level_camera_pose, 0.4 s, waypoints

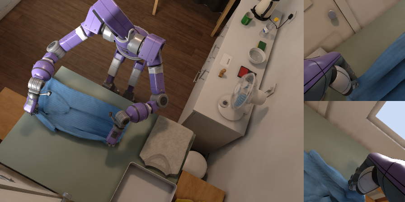R -481 1549 549, 0 100 0, -43 0 -90, 0, tips 16 41 125, 22 50 126, 8 51 125, -13 47 122. L -4 1555 386, 0 100 0, 44 0 90, 0, tips 15 -45 121, 16 -59 125, 3 -55 124, -12 -52 122. Base. Camera 2426, 15 91 40, 99 -16 0
R380887387500600500457500410000t500500500i500500500m500500500r500500500 L499889346500600500544500590000t500500500i500500500m500500500r500500500 B500500500

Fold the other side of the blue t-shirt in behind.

Rt504536480i495477488m497489493 Lt504476487i503521491m501508496
